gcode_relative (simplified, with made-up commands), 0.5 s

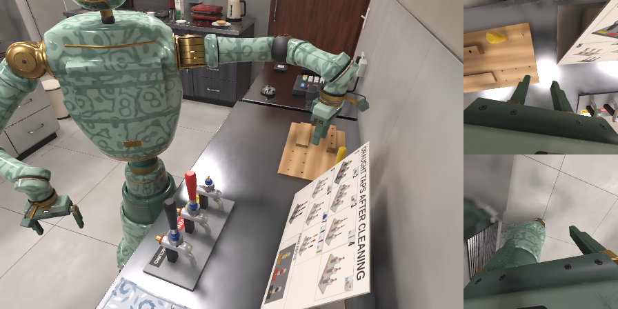R 327 -250 822, 0 0 -100, 0 -100 0, 110. L 388 579 1101, -1 -2 -100, 60 -80 2, 42. Base. Camera 987 142 1561, -76 20 -61, 24 97 2

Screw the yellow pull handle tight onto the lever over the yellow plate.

T2 G91 G1 X-30.7 Y102.7 Z-30.5 A0.4 B0.3 C17.6 S42.1
